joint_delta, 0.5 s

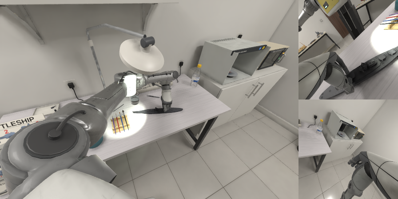R joints 54 68 -25 127 66 -98 58, 603 -303 356, 0 0 -100, 100 0 0, 104, tips 9 -10 133, 25 112 135, 7 113 135, -11 113 131. L joints 66 41 -67 53 114 -95 -115, 665 285 23, 0 0 -100, 74 68 0, 4, tips 17 -37 122, 18 -66 123, 7 -48 74, -11 -45 66. Torso joints 672. Base. Head 34 41. Camera 126 47 628, 62 43 -66, 57 -82 0

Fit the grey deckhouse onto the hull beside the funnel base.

L499501500501500501499514t499509500i499491500m500500503r500501505 B500500500
